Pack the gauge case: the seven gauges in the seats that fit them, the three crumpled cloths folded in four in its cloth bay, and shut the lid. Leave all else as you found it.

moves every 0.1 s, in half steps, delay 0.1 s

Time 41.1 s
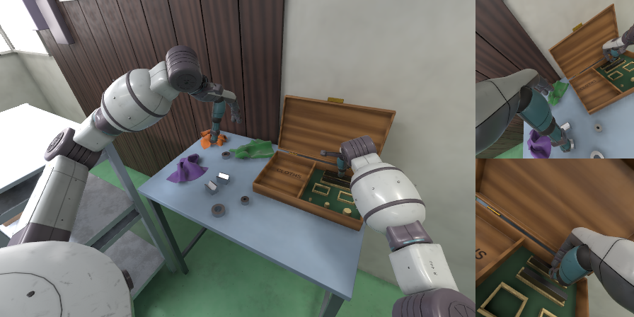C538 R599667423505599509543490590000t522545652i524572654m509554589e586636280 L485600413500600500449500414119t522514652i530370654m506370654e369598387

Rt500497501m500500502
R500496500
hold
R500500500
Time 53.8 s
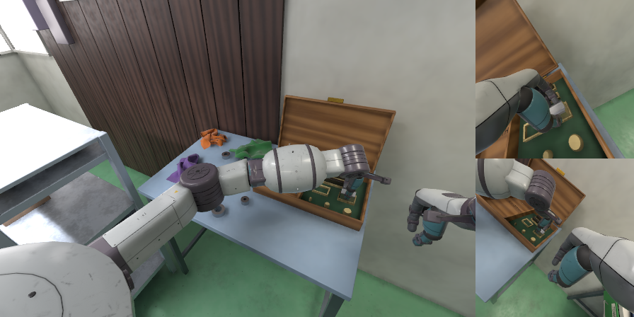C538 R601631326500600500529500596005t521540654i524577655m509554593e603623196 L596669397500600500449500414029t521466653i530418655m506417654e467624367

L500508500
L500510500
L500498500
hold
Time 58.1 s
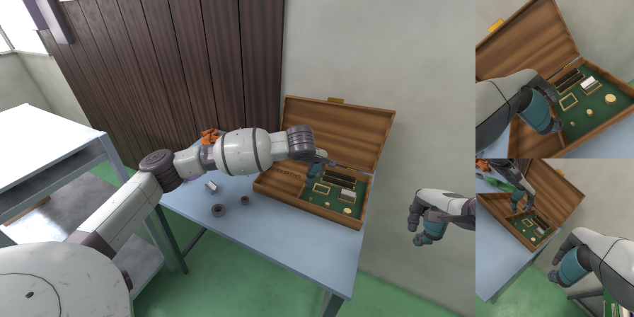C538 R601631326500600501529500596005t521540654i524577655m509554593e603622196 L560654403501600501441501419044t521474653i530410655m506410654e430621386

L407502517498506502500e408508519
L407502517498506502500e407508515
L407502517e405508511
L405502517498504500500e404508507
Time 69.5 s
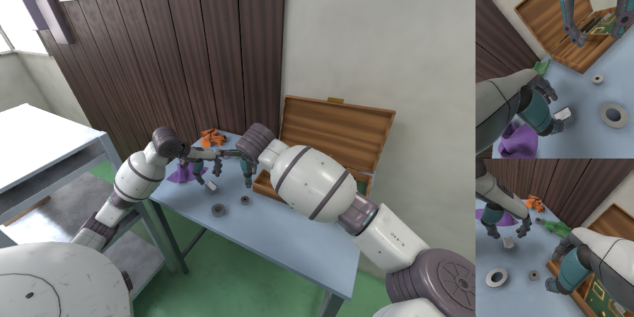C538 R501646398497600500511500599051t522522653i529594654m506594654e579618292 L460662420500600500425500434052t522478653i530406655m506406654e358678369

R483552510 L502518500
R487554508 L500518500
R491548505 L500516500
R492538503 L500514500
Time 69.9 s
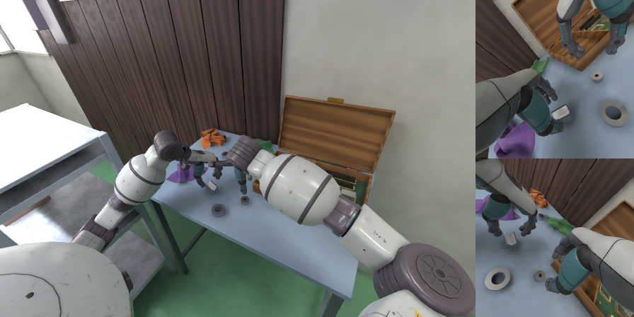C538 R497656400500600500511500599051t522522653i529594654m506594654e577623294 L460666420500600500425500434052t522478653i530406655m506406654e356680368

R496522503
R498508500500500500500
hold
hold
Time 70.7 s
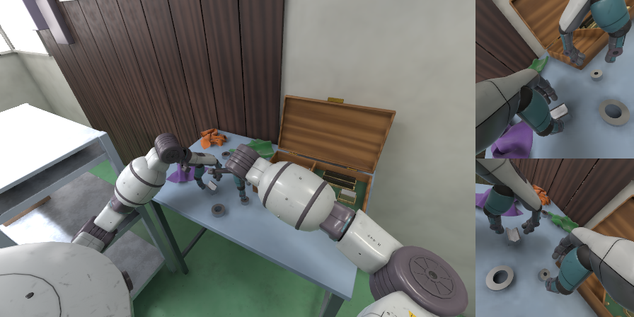C538 R496662400500600500511500599051t522522653i529594654m506594654e577626294 L460668420500600500425500434052t522478653i530406655m506406654e356680367

R496532499 L502512500
R496534499 L500512498
R498534498 L500510498
R498532500 L500510500
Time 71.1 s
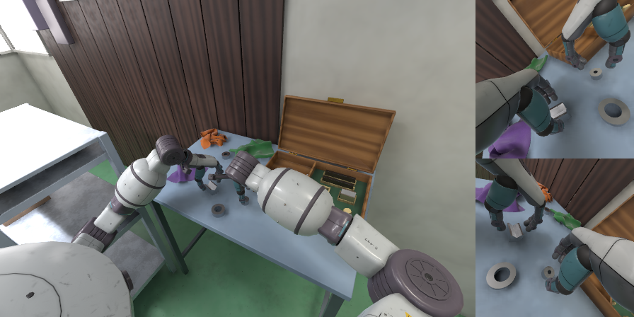C538 R496669400500600500511500599051t522522653i529594654m506594654e577629294 L460670420500600500425500434052t522478653i530406655m506406654e355681366

R500532500 L502510500
R500532500 L500512500
R500526500 L500510500
R500518500 L500506500
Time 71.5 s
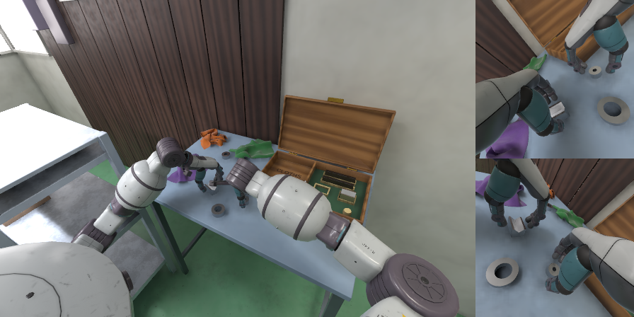C538 R496675400500600500511500599051t522522653i529594654m506594654e576632293 L461673420500600500425500434052t522478653i530406655m506406654e355682365

R500510500
L500502500
hold
hold
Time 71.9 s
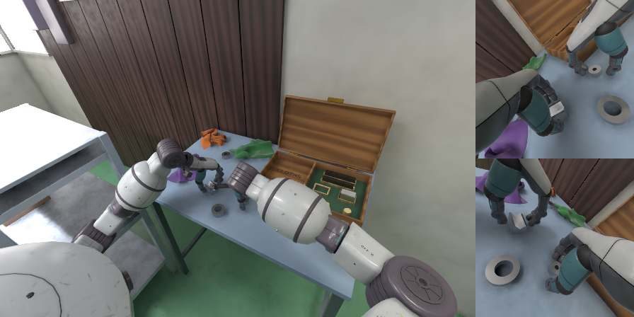C538 R496677400500600500511500599051t522522653i529594654m506594654e577633293 L461673420500600500425500434052t522478653i530406655m506406654e355682365

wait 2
Rt500503500i500497500m500497500 Lt500495500i500504500m500503500
Rt500506500i500494500m500493500 Lt500492500i500508500m500506500
Rt500510500i500491500m500490500 Lt500489500i500511500m500509500
Rt500511500i500489500m500489500 Lt500489500i500511500m500511500
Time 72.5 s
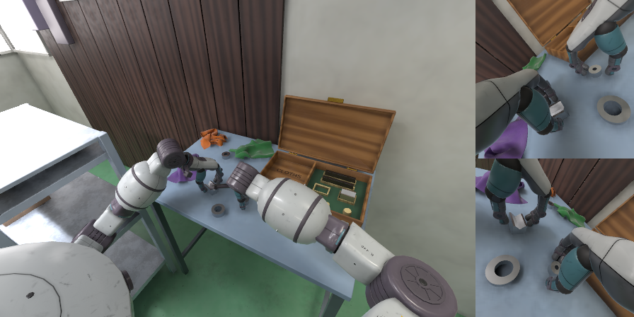C538 R496677400500600500511500599040t522528653i529588654m506587654e577633293 L461673420500600500425500434038t522471653i530414655m506411654e355682365

Rt500510500i500489500m500489500 Lt500490500i500511500m500511500
Rt500509500i500489500m500489500 Lt500502500i500501499
Rt500503499i500498499m500499499 Lt501489497i500510497m500502499
Rt501517495i500492497m500497497 Lt502474492i500517494m501505497
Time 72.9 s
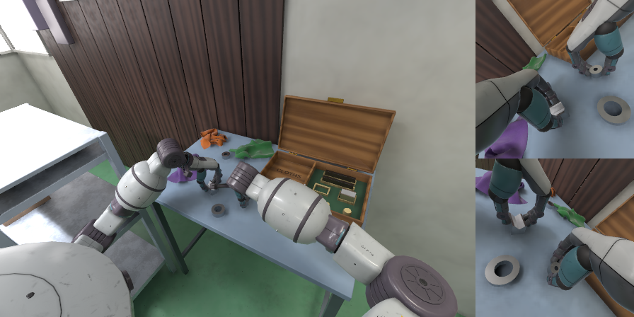C538 R496677400500600500511500599026t522533654i530580655m506579656e577633293 L461673420500600500425500434032t522470654i530417655m505418655e355682365

Rt503530489i500484493m500493495 Lt503463487i499523492m501508496
Rt503532488i500481493m500490496
Rt502526492i499482495m501489497 Li499524492m500510496
Rt501521494i499485496m501490497 Lt504465488m500511496
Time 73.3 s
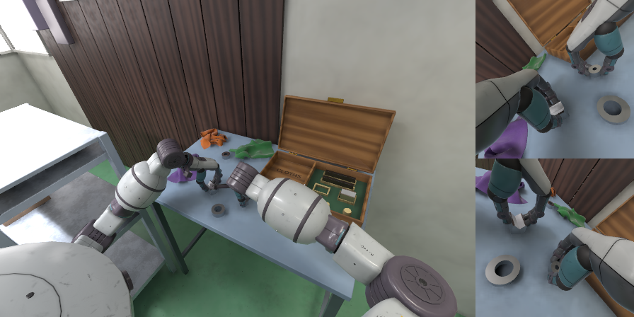C538 R496677400500600500511500599023t522537652i530580654m505581654e577633293 L461673420500600500425500434029t521467653i529418655m506417654e355683365

hold
hold
R500480500 L500488500
R502460498 L500472500
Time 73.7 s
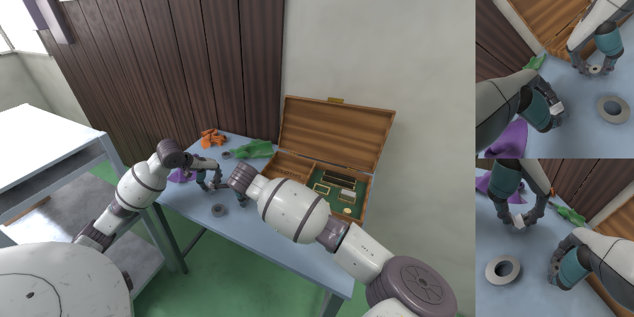C538 R496676400500600500511500599024t522536653i530579654m506580654e577633293 L461673420500600500425500434029t521467653i530418655m505417654e355682365

R508436497t502524492i500485495 L500452500
R519430493t501523493i500486496 L500440500
R543442488500506500500t502526491i499484494m501490496 L501438506
R565464485500510500500t502529490i499482494m501488496 L500444514
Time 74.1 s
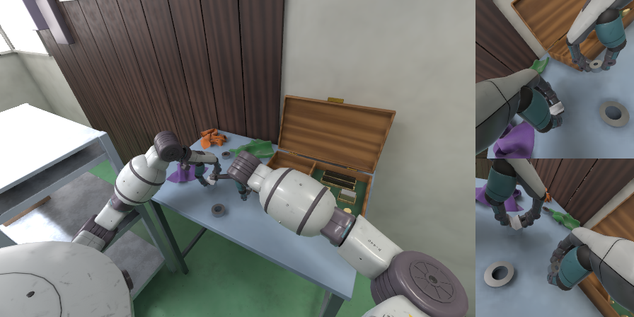C538 R500663399500600501513500599024t522536653i530579654m506580654e579626291 L461663420500600500425500434029t521467653i530418655m505417654e358678370

R584482482498514500500t503532488i499480493m501487495 L502458526500498500500
R592488481498514500500 L503468536500496500500
R594490481500514500500 L502480546500496500500
R592490481500512500500 L502486554502496500500
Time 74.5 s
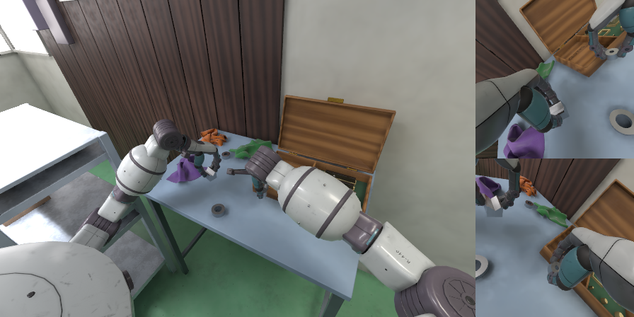C538 R518661395499600500522500598023t522536653i531579654m506580655e586625281 L461656427500600500426500432029t521467653i530418655m505417654e362673374

R593492485500514498500 L502492560502494500500
R594494491500514498500 L503492562502494500500
R593496499500516500500 L505494562500494500500
R594498505500516500500 L505494562500494500500
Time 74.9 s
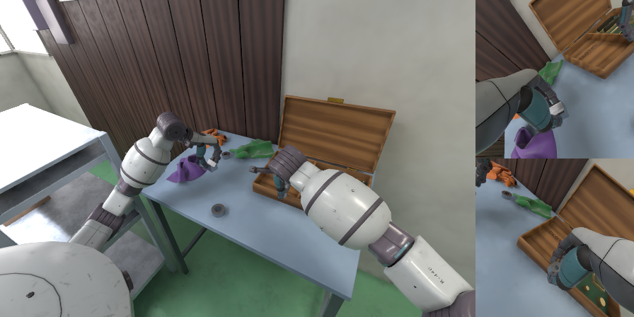C538 R537659394500600500532500595023t522536653i531579654m506580655e592624272 L462655440500600499429500429029t521467653i530418655m505417654e366670376

R594500507500516498500 L503492562502494500500
R592502509500516498500 L503492562502494500500
R578514507500514500500 L502494560502494500500
R561528506500510500500 L504494558
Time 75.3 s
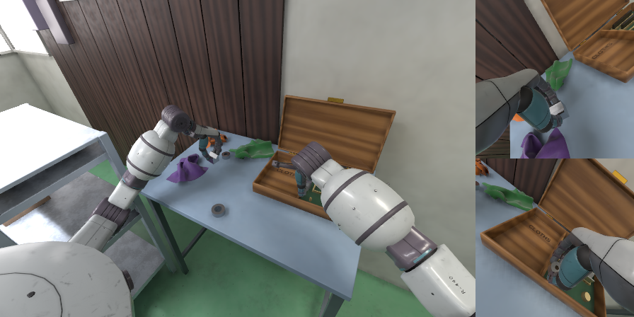C538 R554660395500600500541500591023t522536653i531579654m506580655e593624268 L462654451500600499432499427029t521467653i530418655m505417654e370667379

R535542501500506498500 L503494548502496500500
R512542500 L501492536502496500500
R498528498 L501494518
R498508498502500500500
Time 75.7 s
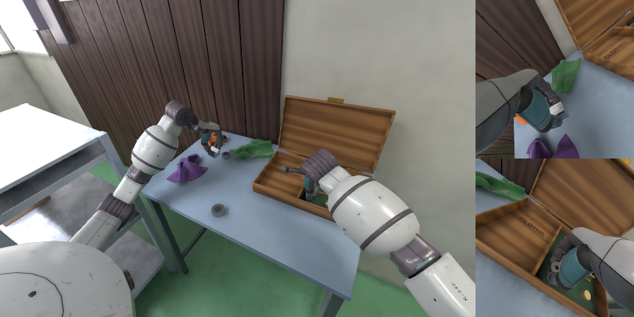C538 R560668396500600499545501590023t522536653i531579654m506580655e594628266 L463654461500600499434500425029t521467653i530418655m505417654e375664381

hold
hold
Lt505465488
hold
L498498498
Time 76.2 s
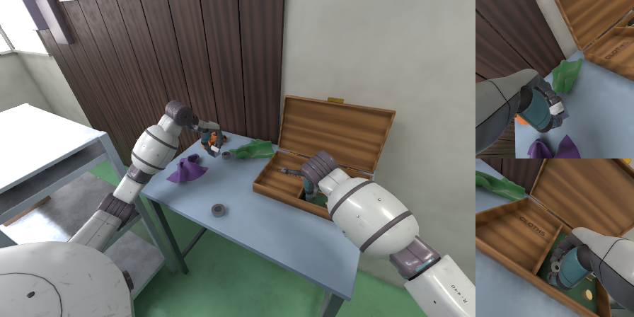C538 R560668396500600500545500590023t522536653i531579654m506580655e594628266 L463654461500600500434500425029t521467653i530418655m505417654e375664381

hold
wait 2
L500496500
R498500502
R499502506
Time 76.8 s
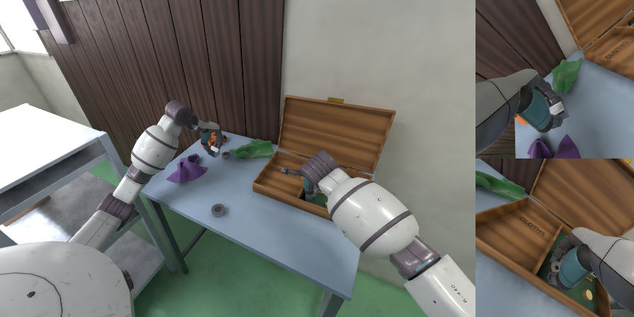C538 R560668396500600500545500590023t522536653i531579654m506580655e594628266 L462654461500600500434500425029t521467653i530418655m505417654e375664381

R499506504
R500506502
R500506500
R500506500
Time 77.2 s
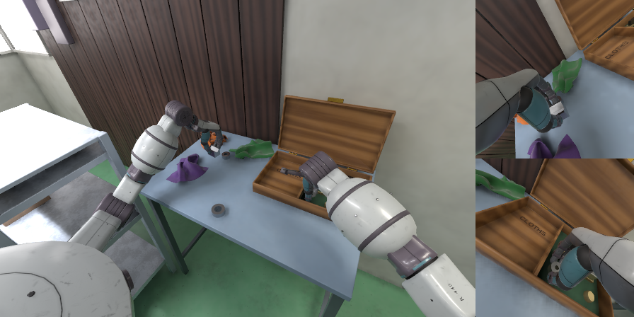C538 R560670397500600500545500590023t522536653i531579654m506580655e594629266 L462654461500600500434500425029t521467653i530418655m505417654e375664381

R498508498
R498508498
R500506500
R500508500
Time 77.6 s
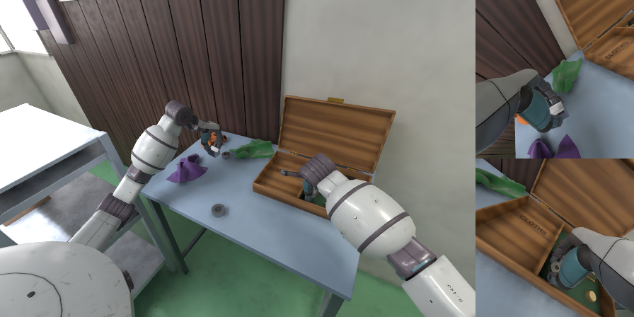C538 R560671397500600500545500590023t522536653i531579654m506581655e594630266 L462654461500600500434500425029t521467653i530418655m505417654e375664381

R498508498
R500498500
R498498500
hold
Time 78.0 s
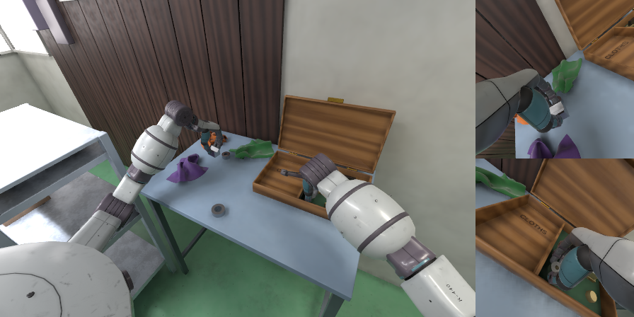C538 R560672397500600499545501590023t522537652i531579654m506581655e594630267 L462654461500600500434500425029t521467653i530418655m505417654e375664381

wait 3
Rm501486494
R498500498
R497502496
R497504496
R498506498
R500498498
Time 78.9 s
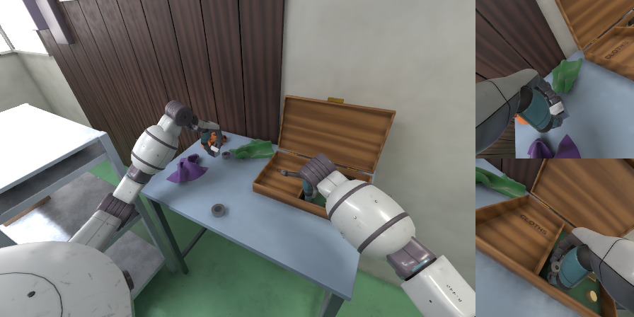C538 R560672397500600500545500590023t522537652i531579654m506581655e594630266 L462654461500600500434500425029t521467653i530418655m505417654e375664381

hold
hold
hold
hold
hold
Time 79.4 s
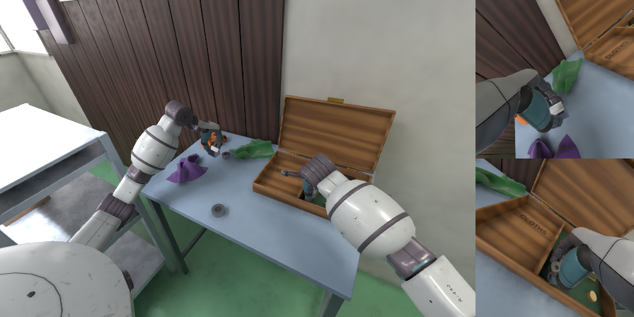C538 R560672397500600500545500590023t522537652i531579654m506581655e594630266 L462654461500600500434500425029t521467653i530418655m505417654e375664381

hold
R500502498
R500504498
R500506498
R500508498
R500512498
R500514498t504530489i498479493m501485494
R500514498
R498516498
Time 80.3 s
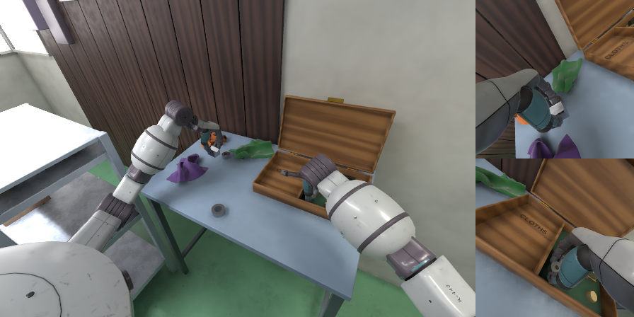C538 R560672397500600499545501590023t522537652i530579654m506581655e594630267 L462654461500600500434500425029t521467653i530418655m505417654e375664381

R498518498 Lt506465487
R500500500500500500500
R500498498502500500500
R498498498504500497500
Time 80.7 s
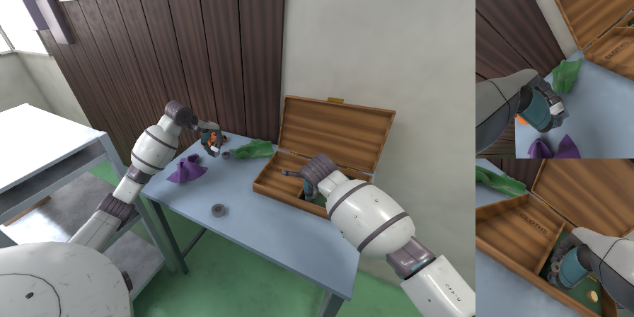C538 R560672397498600498544503590023t523536653i529579655m506581655e594630267 L462654461500600500434500425029t522467653i530418655m505418654e375664381

hold
hold
hold
R497498496t502523493i500484495m500489496
R497496496t500508498i500495499m500496499
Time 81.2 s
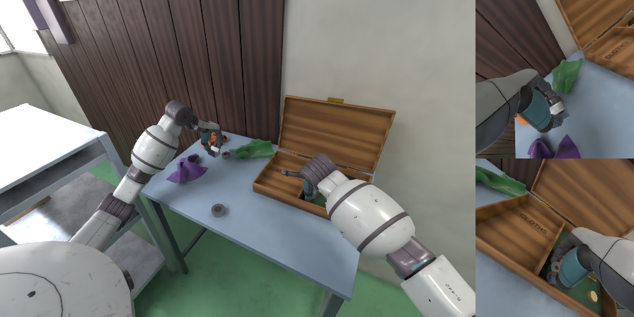C538 R560672397499600499545501590023t523537653i529580655m506581655e594630267 L462654461500600500434500425029t523467653i530418655m505417654e375664381

Rt500499500i499500500m501500500
R497496496i499500500m501501500
Rt500499500i500500499
Rt500498500i500500499m500500499
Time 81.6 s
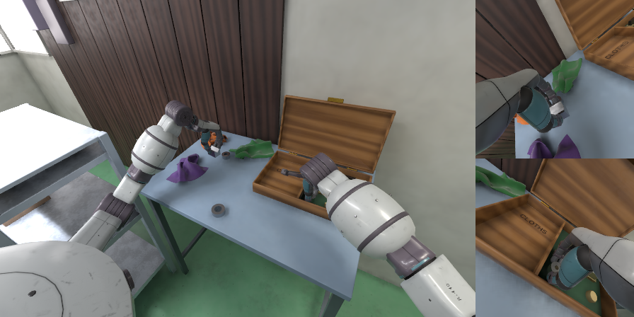C538 R560672397499600499545502589026t523536653i529582655m506583656e594630267 L462654461500600500434500425029t523467653i530418655m505417654e375664381

R497494496t500495500i500502499m500501499 Lt504465488m501511495
R498492498t500493500i500502500m500502499
R498486498t500492500i500502500
R500482500t500493500i500501500
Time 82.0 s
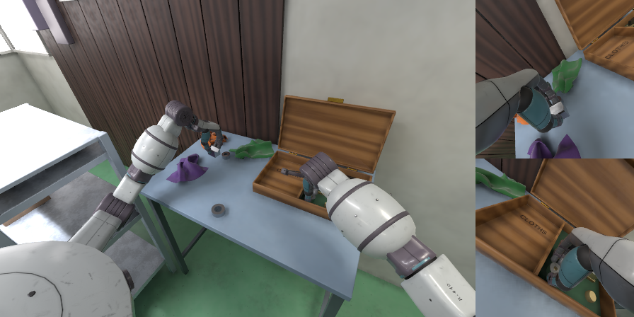C538 R560671397499600499545501590031t523534652i529585655m506585655e594629267 L462654461500600500434500425029t523467653i530418655m506418654e375664381

R500472500m500499500
R500464500502500500500t500496500m500499500
R500452500t500500501
R502450500t499502500i500499500
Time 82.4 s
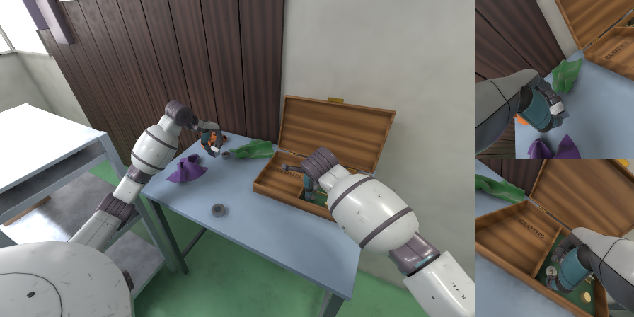C538 R560664397500600500545500590036t523528653i529585654m506585654e594626267 L462654461500600500434500425029t523467653i530418655m506418654e375664381

R500462500t499503500
Rt499502500m499500500
hold
hold
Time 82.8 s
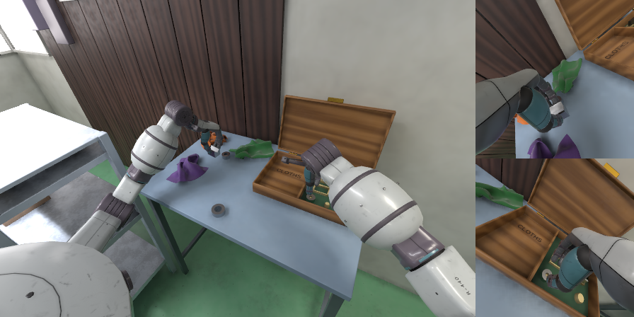C538 R560659397500600500544500590033t522531653i529584654m506585654e594624268 L462654461500600500434500425029t523467653i530418655m506418654e375664381

Ri501500500
hold
R502498498
hold
Lt503465488
hold
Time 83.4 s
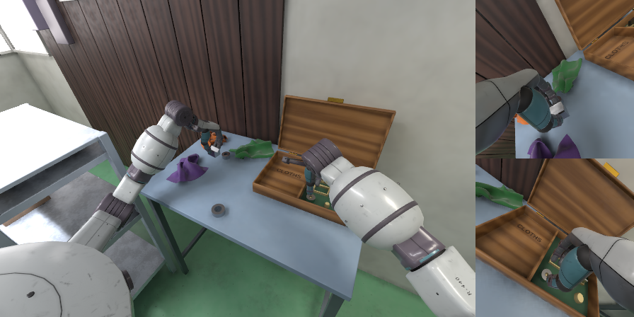C538 R560659397500600500545500590033t522531653i530584654m505585654e594624267 L462654461500600500434500425029t522467653i530418655m506418654e375664381

hold
R483500496500498500500t500496500i500505500m500504500
R463498495500494500500t500493500i500508500m500508500
R436498493500490498500t500490500i500511500m500510500
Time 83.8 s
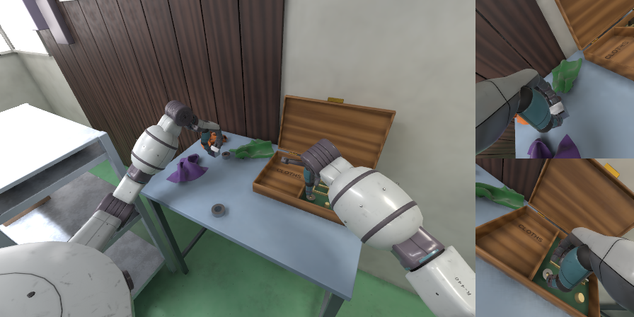C538 R557659396500600500543500590041t521527653i530588654m505589654e594624268 L462654461500600500434500425029t522467653i530418655m506417654e375664381

R420496491500488498500t500489500i500511500m500511500
R412498490500486500500t500489500i500511500m500511500
R414498490502486500500t500491500i500509500m500509500
R412498490500486500500t500494500
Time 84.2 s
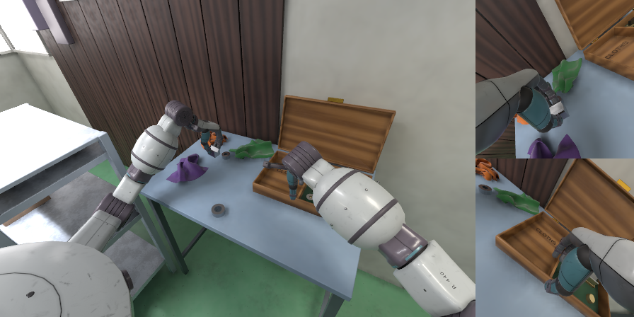C538 R542658395500600500535500593064t521516653i530601655m505601655e592624271 L462654461500600500434500425029t522467653i530418655m506417654e375664381

R412498488500486500500
R412496490500486500500
R412498490500486500500
R414498490500486502500
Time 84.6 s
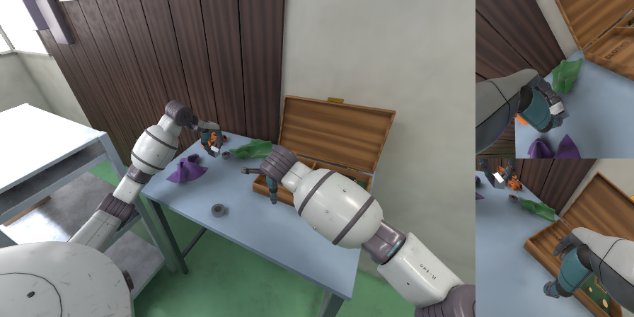C538 R524658393501600501526499597072t521512653i530604655m505604655e589624276 L462654461500600500434500425029t522467653i530418655m506417654e375664381

R412500490500486502500
R414502492500488500500
R412506494500490500500
R412508494500490500500
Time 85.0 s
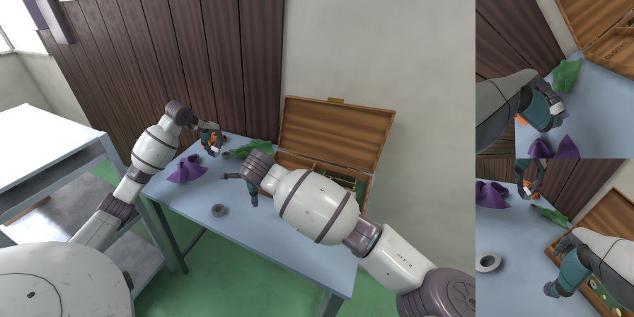C538 R504658391501600502517498599072t521512653i530604655m505604655e583625286 L462654461500600500434500425029t522467653i530418655m506417654e375664381

R412508492500490500500
R412508492500490500500
R412508494500490500500
R412508494498490500500
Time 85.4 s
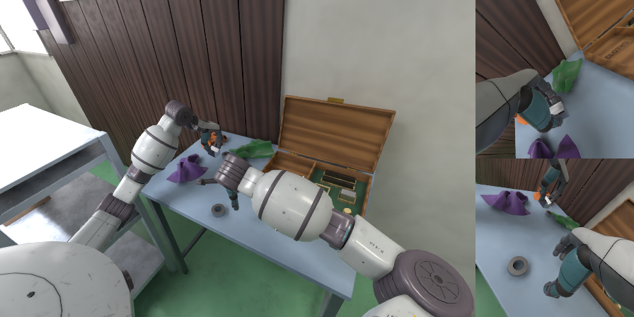C538 R486660389501600502509498600072t521512653i530604655m505604655e576625295 L462654461500600500434500425029t522467653i530418655m506417654e375664381

R414508494498490500500
R426520494500490502500
R443534496500492502500
R469542496
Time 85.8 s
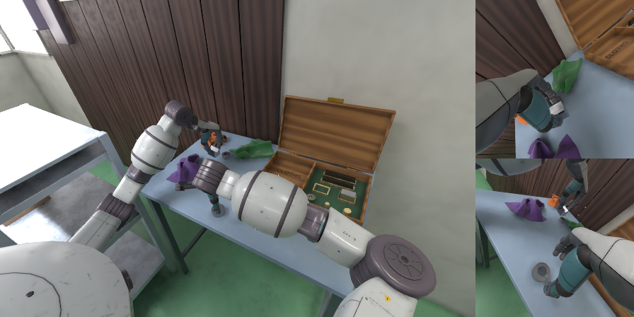C538 R472663389501600501503499600072t521512653i530604655m505604655e570626301 L462654461500600500434500425029t522467653i530418655m506417654e375664381

R490540499
R500526500
hold
hold
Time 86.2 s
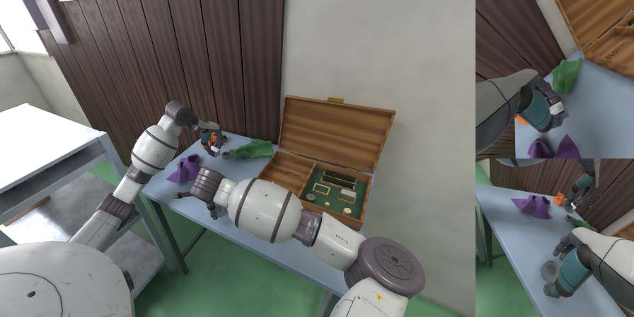C538 R469670388500600501502499600072t521512653i530604655m505604655e568630303 L462654461500600500434500425029t522467653i530418655m506417654e375664381

hold
R502506500
R502512502
R500522502
R498524502
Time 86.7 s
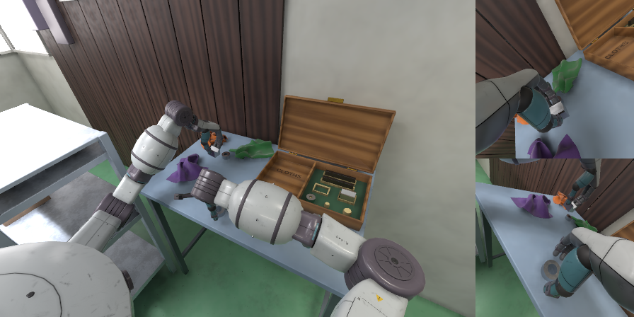C538 R469672389500600501502499600072t521512653i530604655m505604655e568632302 L462654461500600500434500425029t522467653i530418655m506417654e375664381

R498524502
R500516502
hold
hold
